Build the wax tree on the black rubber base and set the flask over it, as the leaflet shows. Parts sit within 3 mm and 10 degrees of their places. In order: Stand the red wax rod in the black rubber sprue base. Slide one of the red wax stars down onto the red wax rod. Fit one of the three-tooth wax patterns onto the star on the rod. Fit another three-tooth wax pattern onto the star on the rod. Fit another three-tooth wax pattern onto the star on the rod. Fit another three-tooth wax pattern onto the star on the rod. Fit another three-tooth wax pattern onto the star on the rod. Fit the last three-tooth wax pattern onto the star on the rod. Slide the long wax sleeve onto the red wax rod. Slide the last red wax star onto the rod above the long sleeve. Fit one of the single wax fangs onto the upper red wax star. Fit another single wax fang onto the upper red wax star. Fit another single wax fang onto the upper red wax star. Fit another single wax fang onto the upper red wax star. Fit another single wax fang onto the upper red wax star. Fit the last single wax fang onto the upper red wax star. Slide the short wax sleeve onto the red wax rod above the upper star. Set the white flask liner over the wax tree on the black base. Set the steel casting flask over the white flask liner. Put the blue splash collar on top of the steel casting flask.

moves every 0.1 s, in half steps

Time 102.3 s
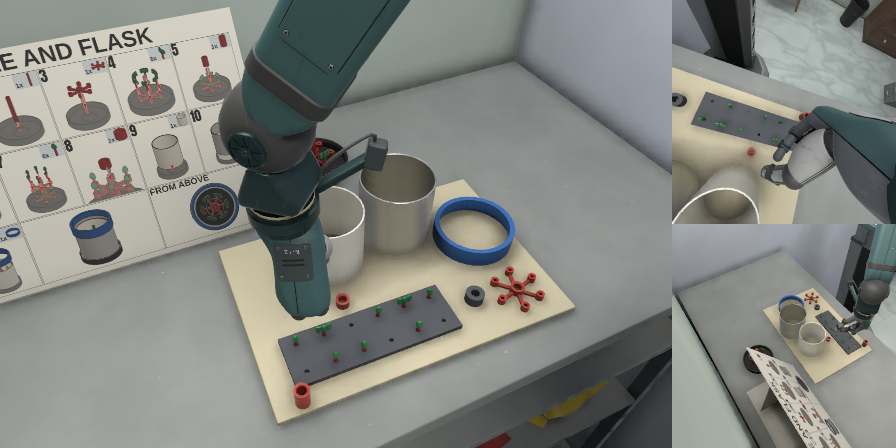C547 R493623341502581558507558419005t521520624i520541616m506540563e534493315

R519530477495412503500
R516532480496416502500
R515534484496428502500
R512534489497440503500
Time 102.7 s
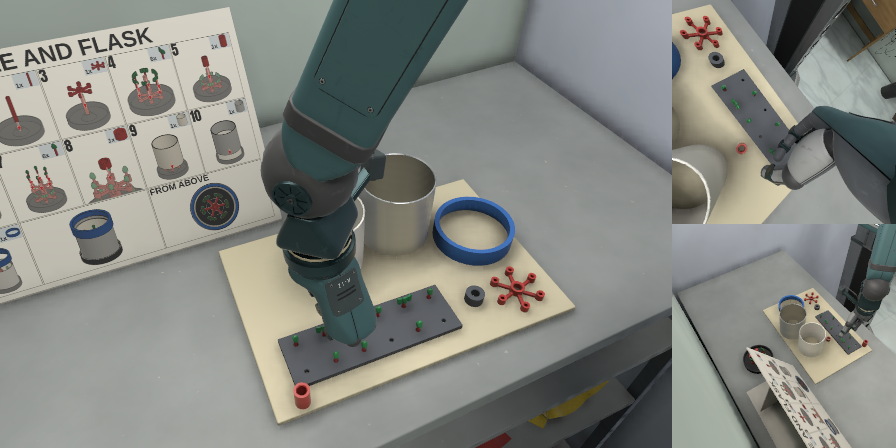C547 R495630336468583546551556435005t521520624i520541616m506540563e534493314

R508534494497458503500
R505530497499474502500
R501518498500486500500
R500506500
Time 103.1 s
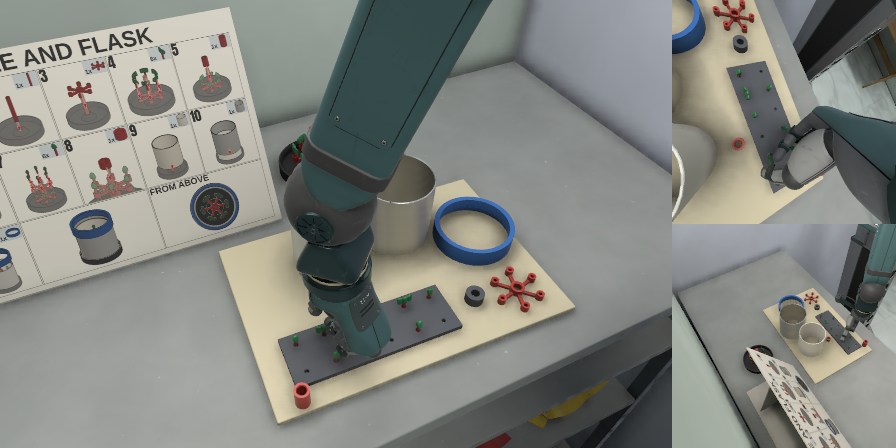C547 R495636335458583537564556448005t521520624i520541616m506540563e532497315

R500500500500500500500
hold
Ri500498498
hold
hold
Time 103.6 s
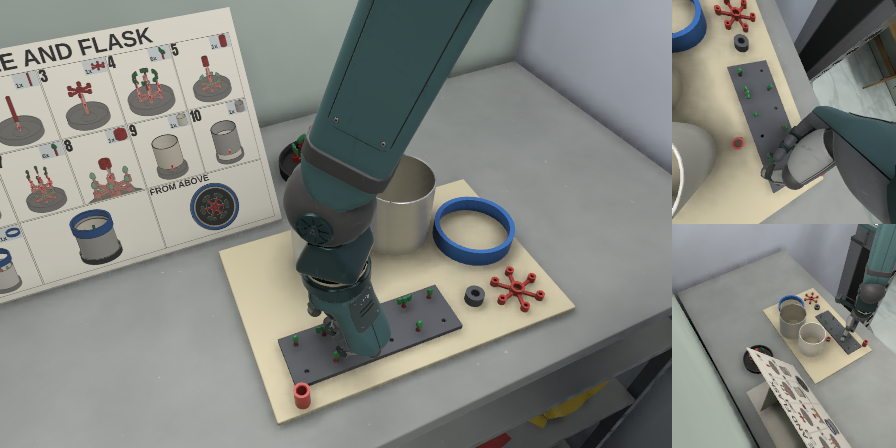C547 R495636335458583537564556448005t521520624i520540614m506540563e532497315

hold
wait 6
R503512500
R503524500
R502526501
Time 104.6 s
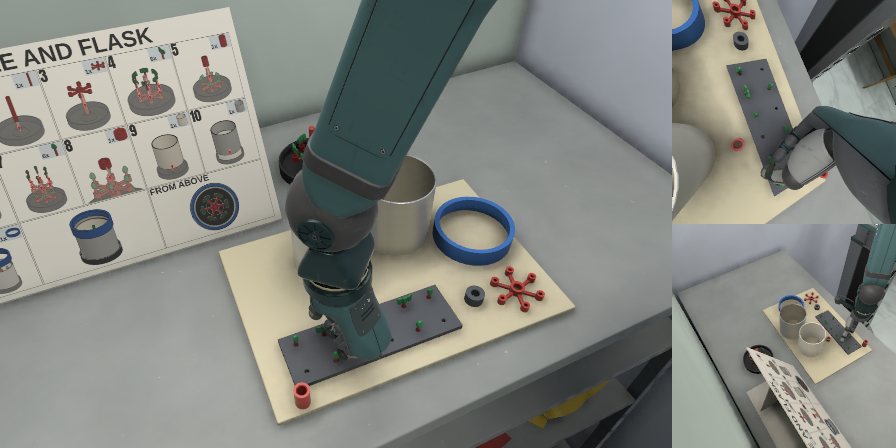C547 R496639335458583537564556448005t521520624i520539614m506540563e531499315

R500520500
R500512500
hold
hold
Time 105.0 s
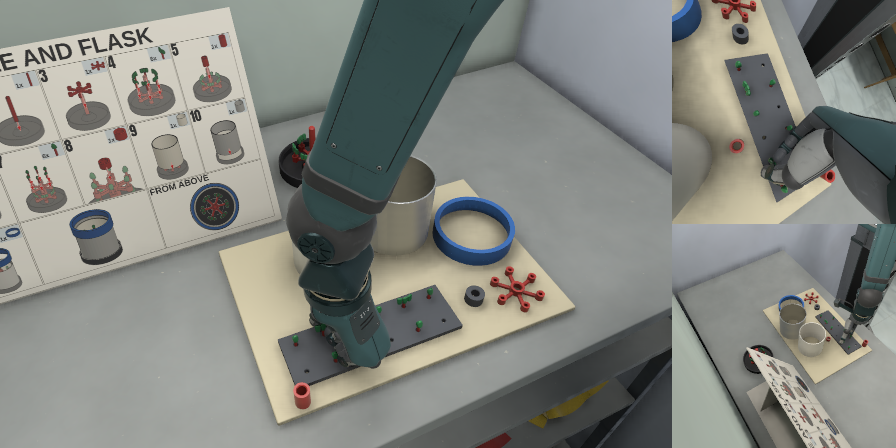C547 R496642335458583537564556448005t521520624i520539614m506540563e530501315

hold
hold
hold
Rt499502500
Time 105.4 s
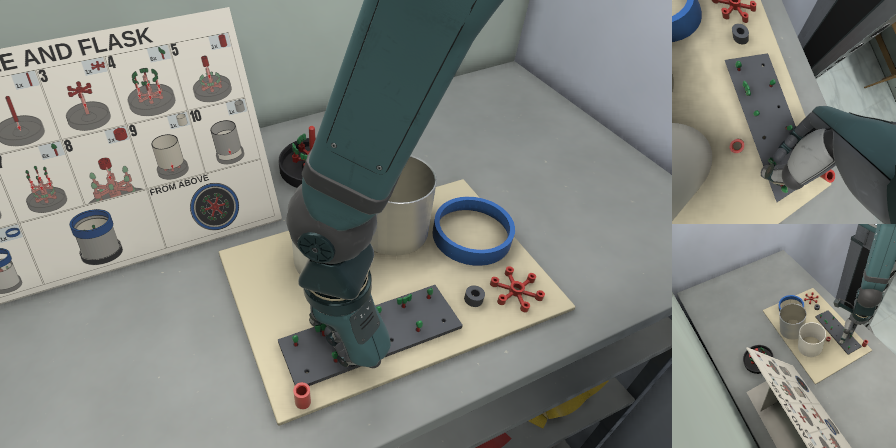C547 R496642335458583537564556448005t521520624i520539614m506540563e530501315

hold
Rt499502500
Rt500502500
Rt500502500
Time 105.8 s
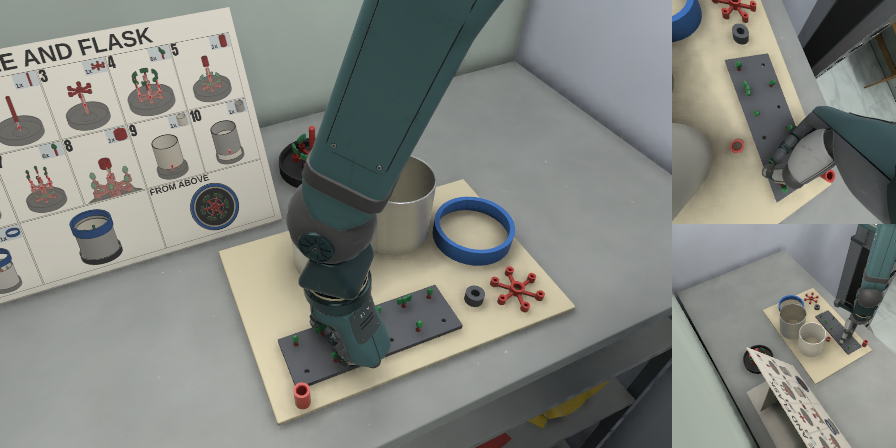C547 R496642335458583537564556448003t520522624i520539614m506540563e530501315

Rt500502500
Rt500503500
Rt501502500
Rt501502500i500501500
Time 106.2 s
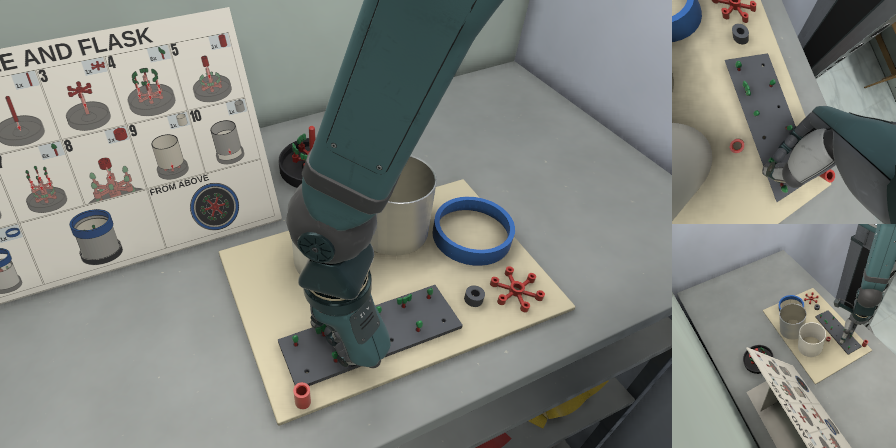C547 R496642335458583537564556448001t520524625i520539614m506540563e530501315

Rt501502500
hold
Ri500499500
hold
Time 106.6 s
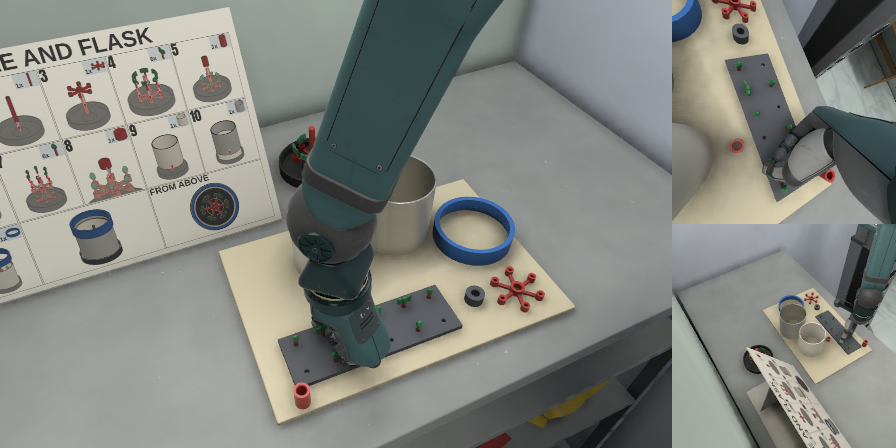C547 R496642335458583537564556448001t521525625i520540614m506540563e530501315

hold
Ri500499500
hold
hold
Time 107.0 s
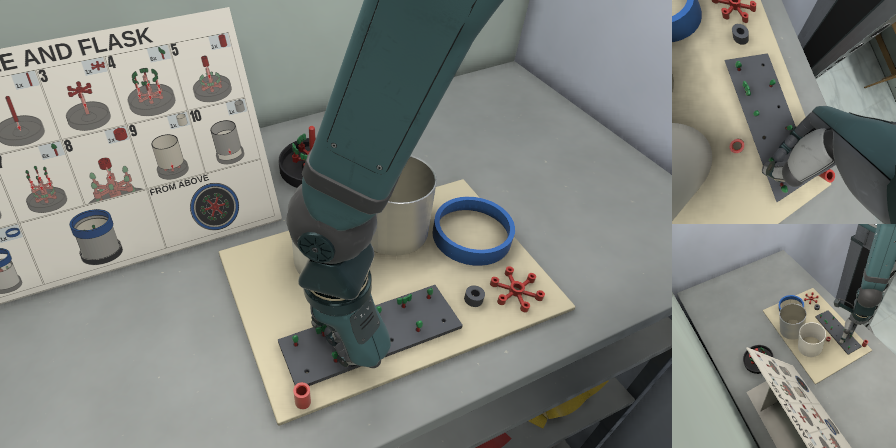C547 R496642335458583537564556448001t521524625i520540614m506540563e530501315

Ri500499499
R500496500
R500492500
R500488500
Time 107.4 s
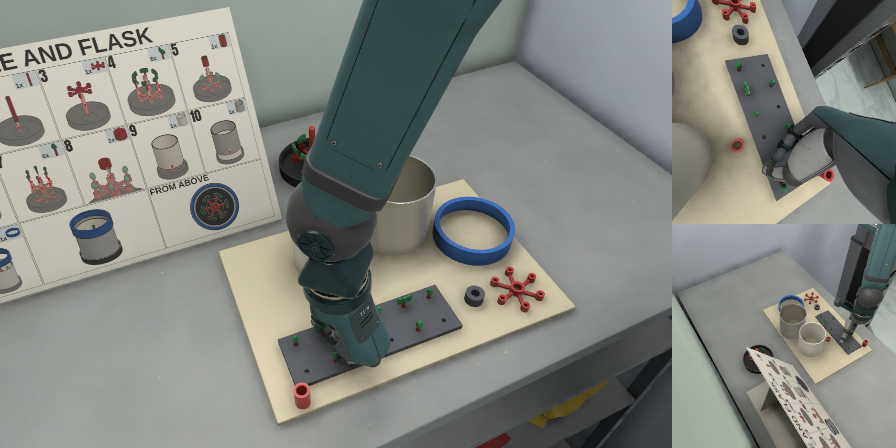C547 R495641335458583537564556448000t521524625i520539614m506540563e530500315

R500486500
R500480500
R502476501
R502484501
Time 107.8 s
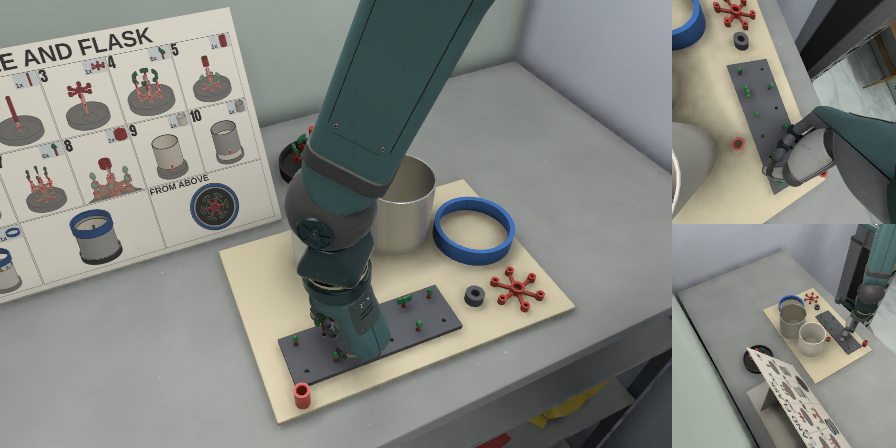C547 R495637335457583537564556448000t521524625i520539614m506540563e532497315

hold
hold
hold
R500498500
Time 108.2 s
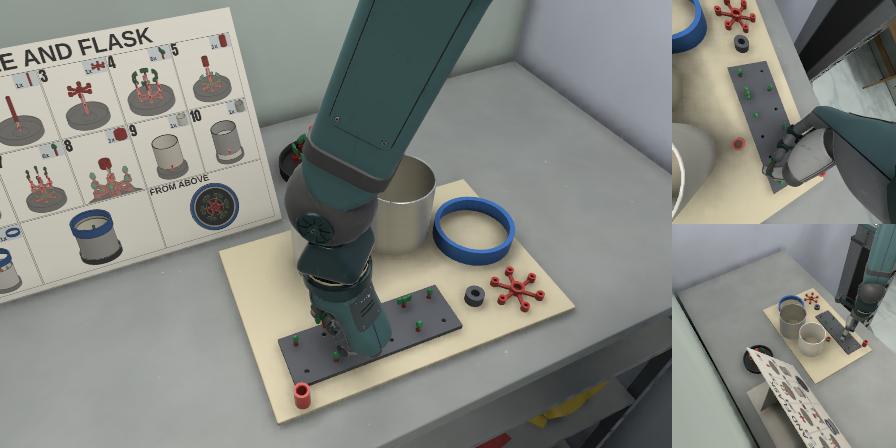C547 R496636335458583537564556448000t521524625i520539614m506540563e532497315

R500490500500506500500
R500474503500518500500
R501462508503534500500
R501458514503550500500
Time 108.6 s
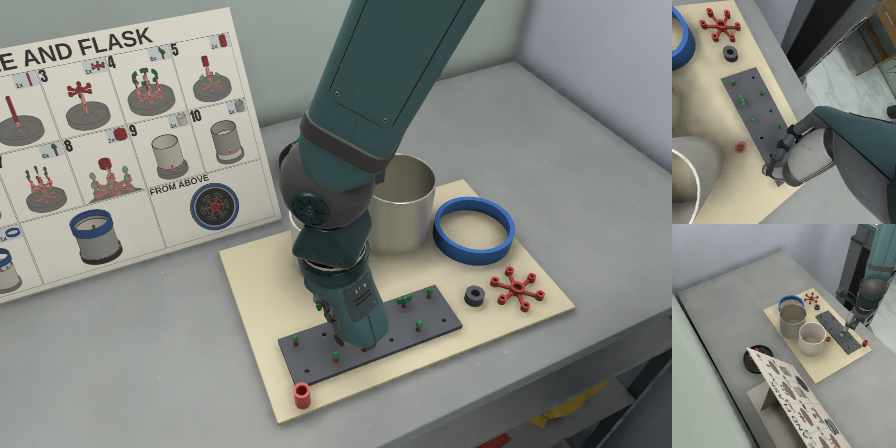C547 R496630336465582545554557438000t521524625i520539614m506540563e534493314

R501458521503568500500
R497458529503582500500
R495460535503590500500
R495464537504592498500
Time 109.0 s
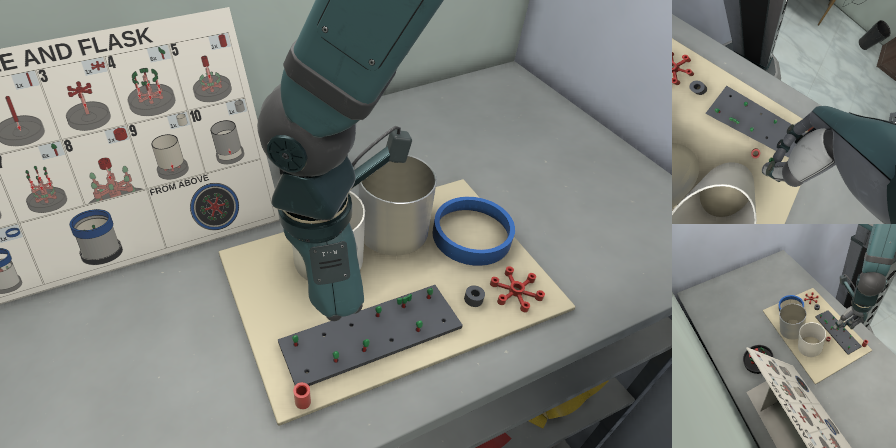C547 R497622343497581559510559420000t521524625i520539614m506540563e537489316

R494464542503594500500
R493466546503594500500
R494470552503594500500
R494472557503596500500
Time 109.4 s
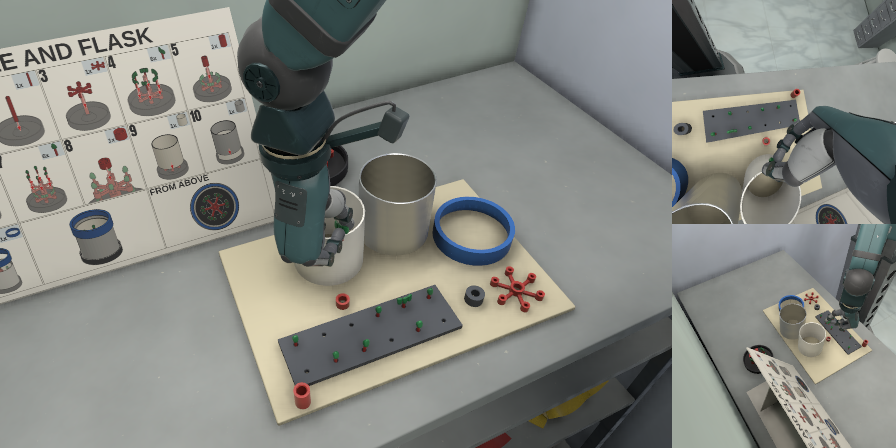C547 R497615353536580549458560433000t521524625i520539614m506540563e539490321

R496474561503596500500
R496476564503594500500
R500480567503592500500
R504484571503594500500
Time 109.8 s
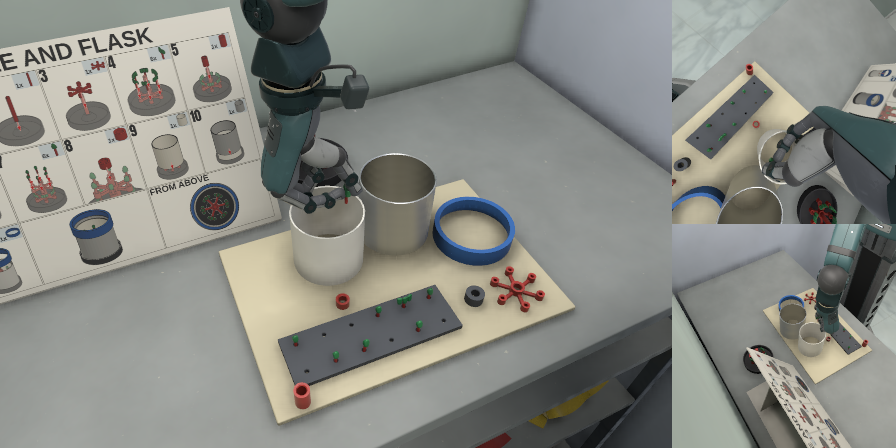C547 R497611364558579521427562469000t521524625i520539614m506540563e542492329

R507488573503594500500
R510494576503594500500
R515498577503594500500
R520504576503594500500
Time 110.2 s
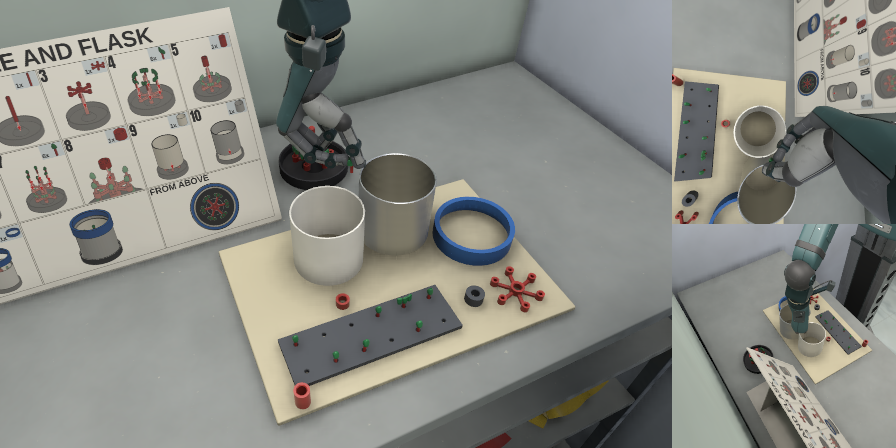C547 R500609380557578475428562530000t521524625i520539614m506540563e546498338

R523510576503594500500
R524516574503594500500
R524520571503594500500
R520522570503594500500
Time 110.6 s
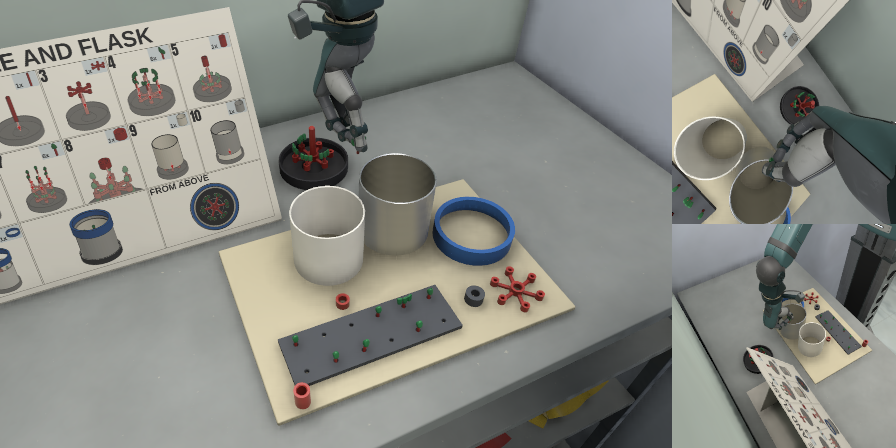C547 R504612394529578445464562570000t521524625i520539614m506540563e551504347

R517526568501594498500
R514530565501594498500
R508534563503594500500
R500536560503594500500
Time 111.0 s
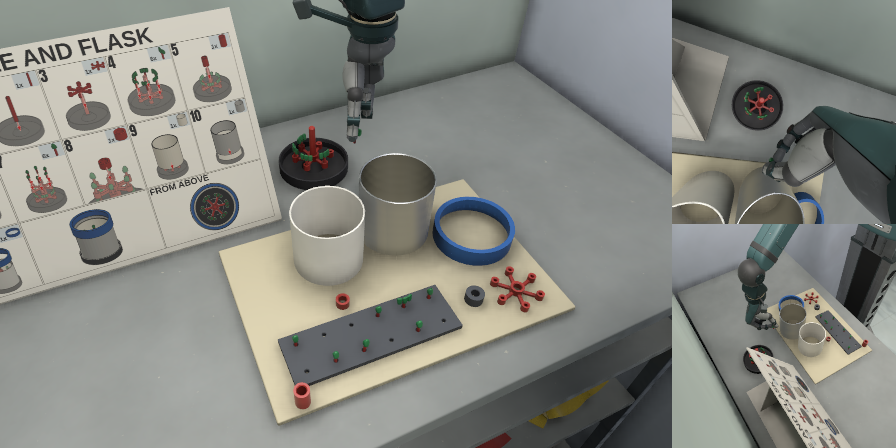C547 R505618406494579439511562578000t521524625i520539613m506540563e555513354

R492538558503592500500
R486542555503590500500
R482544547501582498500
R481544539501572498500
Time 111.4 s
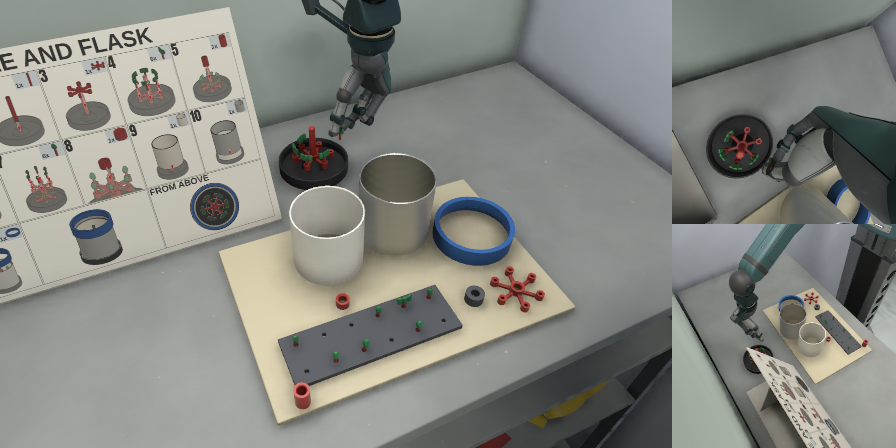C547 R501628419457580458560560552000t521524625i520539613m506540563e555528358

R483542527503554500500
R486538517502534501500
R492526509502518501500
R497514503
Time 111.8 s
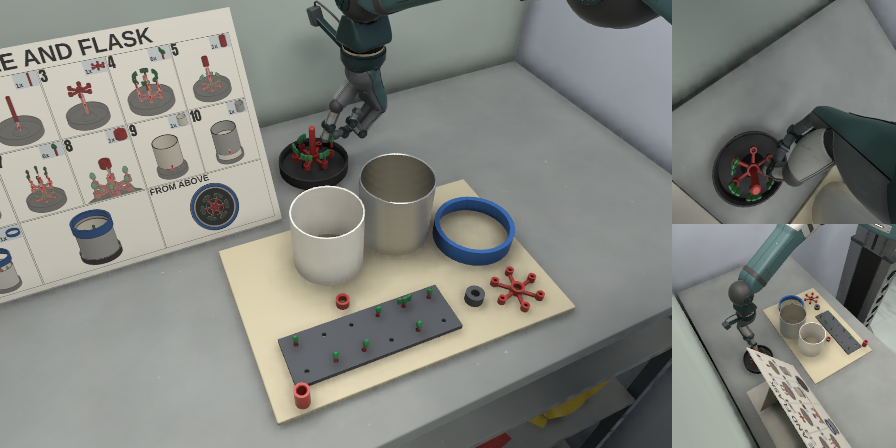C547 R499634423448580469570560538000t521524625i520539613m506540563e555542357

hold
hold
hold
hold
R501502498502506501500
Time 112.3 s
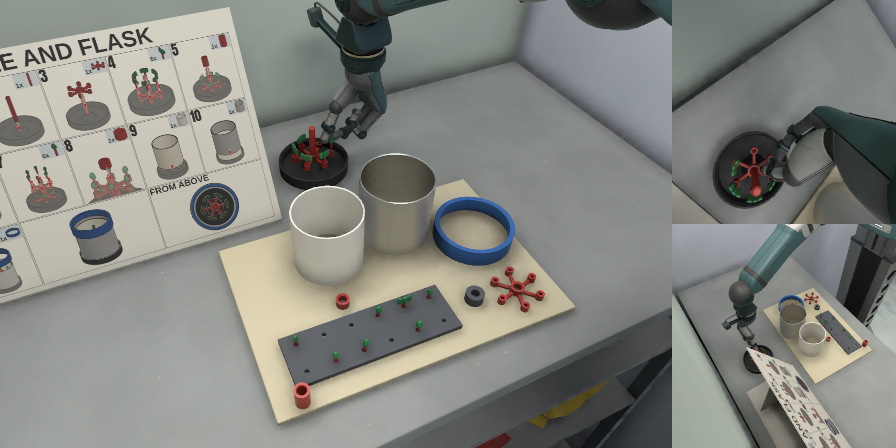C547 R498635423448580470570560538000t521524625i520539613m506540563e555543357

R500506497502512501500
R500510497502510501500
R498510499
R500510500
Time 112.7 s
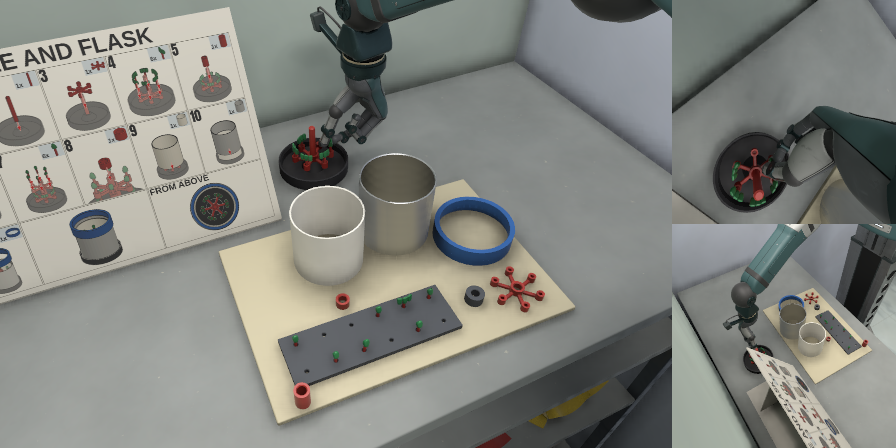C547 R498637423446580473572560535000t521524625i520539613m506540563e555541357

R500510500
hold
hold
hold
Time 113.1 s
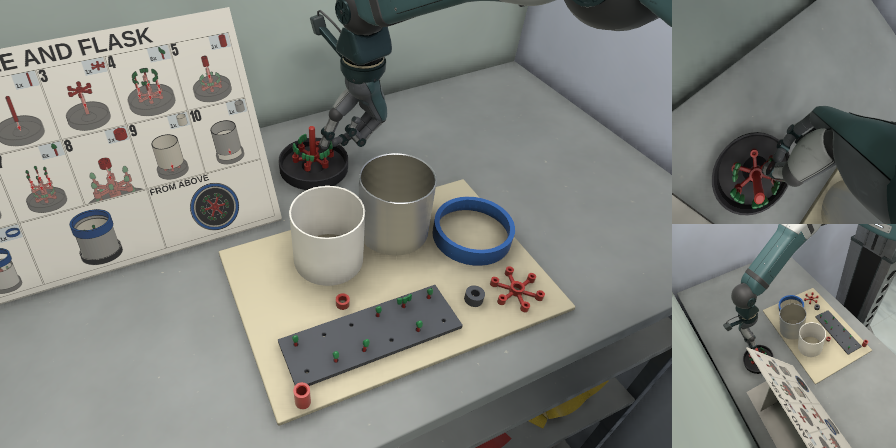C547 R498638423446580473572560535000t521524625i520539613m506540563e555543357

hold
R502500494500514500500
R503500490502526501500
R504500485502532501500
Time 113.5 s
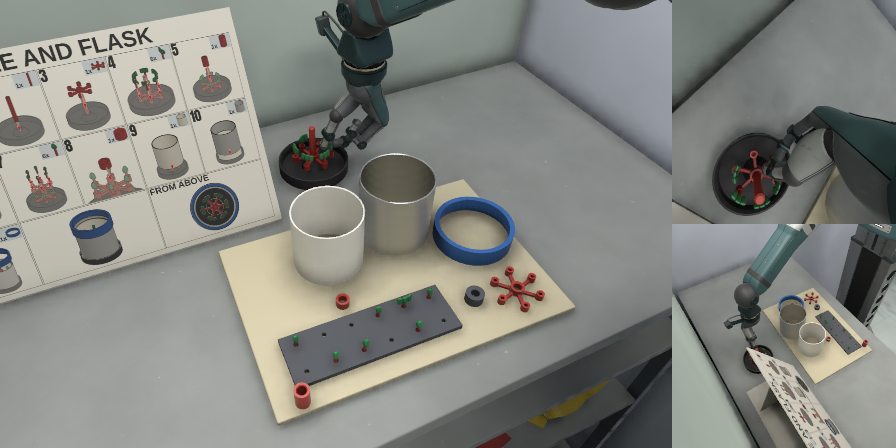C547 R498638422443580481575560526000t521524625i520539613m506540563e554538357

R503500484502534501500
R501500483500536500500
R501500483500538500500
R498500483502538501500
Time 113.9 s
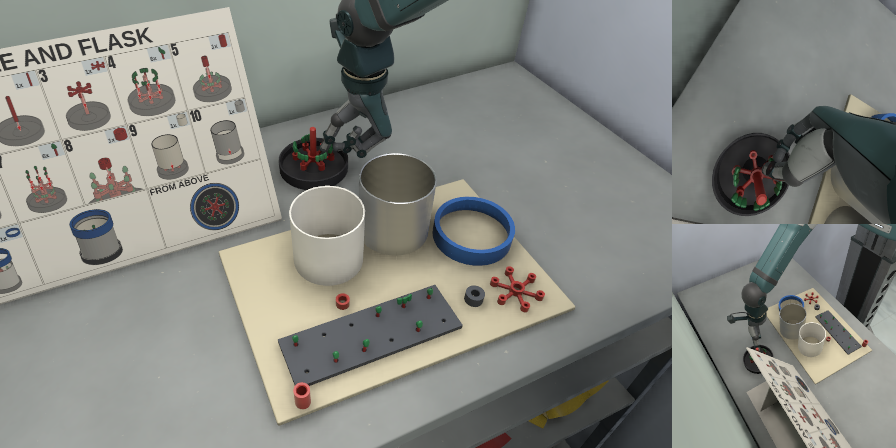C547 R499638419439579497579561506000t521524625i520539613m506540563e553531356

R497500482502536501500
R495498483500536500500
R497500485500536500500
R494500485500536500500
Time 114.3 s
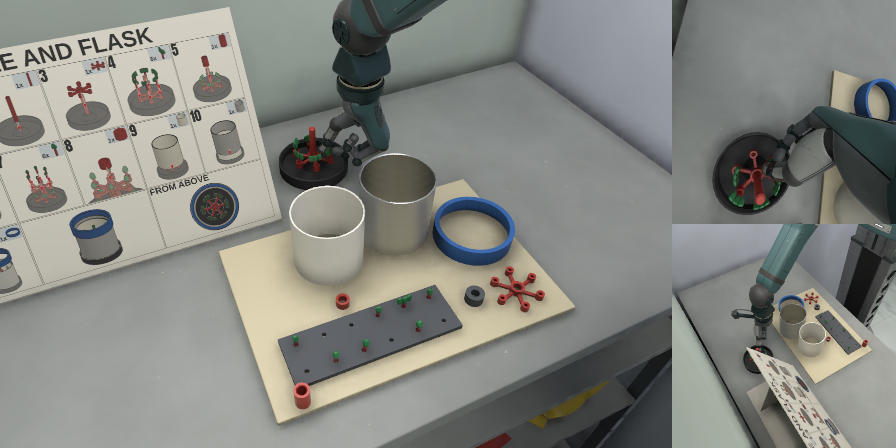C547 R498638416440579514577562485000t521524625i520539613m506540563e551526354

R493500484500538503500
R493500484500538503500
R493500486499536502500
R492500488499530502500t501501500i500501501
